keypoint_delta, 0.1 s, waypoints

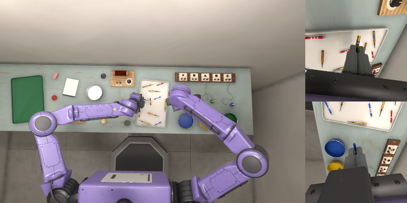R 116 985 120, 0 100 0, -25 0 97, 5. L -54 1093 151, 25 91 33, 16 -38 91, 6. Base. Camera 1169, 1 99 13, 100 -1 0

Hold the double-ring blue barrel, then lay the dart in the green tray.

R499500501500500503502500493 L469495496517494500542482510 B500500500
